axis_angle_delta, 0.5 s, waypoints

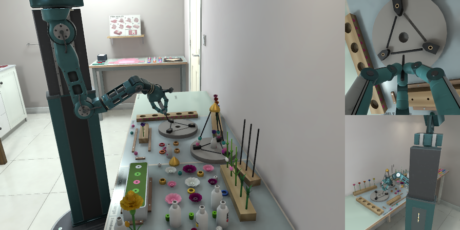R 72 439 122, -8 41 -91, 32 -85 -42, 2, tips 0 -9 153, 9 5 152, -7 4 152. Base. Camera 1307 -66 620, -85 38 -36, 42 91 -3

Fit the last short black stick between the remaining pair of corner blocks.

position: 5.2 5.6 -2.8; rotation: 0.66 0.26 -0.70 23.7; gripper: 0.0; thumb: 0.0 0.3 -0.1; index: -0.4 -0.2 -0.2; middle: 0.4 -0.2 -0.2
base: 0.0 0.0 0.0
